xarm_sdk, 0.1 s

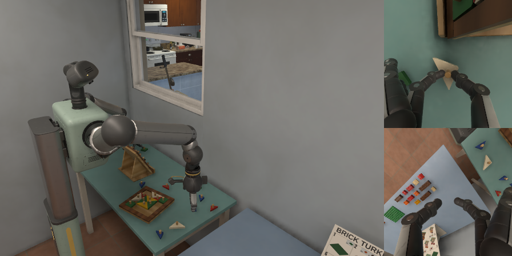R 299 -541 345, 0 -1 -100, 50 87 -1, 24, tips 0 -21 145, 23 103 129, 0 20 147, -23 103 129. L 492 521 59, 7 -19 -98, -100 0 -7, 10, tips 0 14 145, 23 -97 134, 0 -13 147, -23 -95 135. Base. Camera -247 -1267 1091, 54 73 -41, 80 -59 1
right.set_servo_cartesian([298.7, -540.5, 344.9, -179.6, 0.2, 150.0])
right.set_gripper_position(160)
right.move_thumb(0.0, -21.5, 144.6)
right.move_index(23.0, 102.7, 129.1)
right.move_middle(0.0, 19.9, 146.7)
right.move_ring(-23.0, 102.7, 129.1)
left.set_servo_cartesian([492.2, 520.8, 58.5, -175.8, -11.0, -91.1])
left.set_gripper_position(66)
left.move_thumb(0.0, 14.4, 145.1)
left.move_index(23.0, -96.5, 134.1)
left.move_middle(0.0, -13.1, 146.6)
left.move_ring(-23.0, -95.4, 135.3)
base.move(0.0, 0.0, 0.0)

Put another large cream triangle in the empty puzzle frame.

right.set_servo_cartesian([298.5, -540.7, 345.0, -179.7, 0.2, 150.0])
right.set_gripper_position(163)
right.move_thumb(0.0, -21.8, 144.7)
right.move_index(23.0, 102.7, 129.3)
right.move_middle(0.0, 20.3, 146.8)
right.move_ring(-23.0, 102.7, 129.3)
left.set_servo_cartesian([514.7, 494.5, 84.7, -175.8, -11.0, -97.6])
left.set_gripper_position(0)
left.move_thumb(0.0, 11.5, 144.0)
left.move_index(23.0, -95.1, 135.7)
left.move_middle(0.0, -8.4, 144.7)
left.move_ring(-23.0, -98.2, 132.9)
base.move(0.0, -0.2, 0.0)
